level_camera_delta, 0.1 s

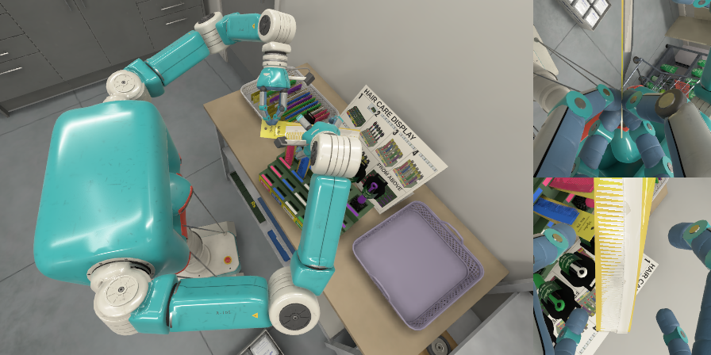R 138 509 383, 5 70 71, 71 -53 46, 88, tips 0 -50 123, 50 0 123, 0 51 123, -50 0 123. L 33 528 442, -2 71 -71, 70 -50 -52, 0, tips 0 6 122, 6 0 122, 0 -6 122, -6 0 123. Base. Camera 981, 3 89 46, 100 -4 0

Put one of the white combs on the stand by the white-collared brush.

R500501502500500500501t500500500i501500500m500501500r500500500 L500500500500500500500t499481486i471499476m498525480r528499477 B500500500
